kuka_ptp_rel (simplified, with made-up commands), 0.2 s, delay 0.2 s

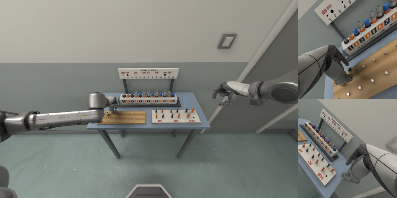R joints 16 107 -21 121 -91 29 -163, 510 -358 231, 19 7 -98, 92 34 21, 17, tips 15 28 134, 17 73 135, 7 47 80, -11 44 72. L joints 49 65 -72 126 26 -69 84, 598 238 51, 3 0 -100, -100 -1 -3, 17, tips 15 -27 134, 16 -74 136, 7 -47 80, -11 -44 71. Torso joints 723. Base. Head 0 43. Camera 137 -1 594, 72 0 -69, 0 -100 0

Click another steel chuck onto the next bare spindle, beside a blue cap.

R: GRIP(16.9)
L: PTP_REL {A1 -0.29, A2 -0.17, A3 -0.08, A4 -0.23, A5 -0.39, A6 0.16, A7 0.06}
L: GRIP(8.8)
L: SET_thumb({thumb_x -0.8, thumb_y -1.3, thumb_z 1.0})
L: SET_index({index_x 0.1, index_y 2.7, index_z 0.1})
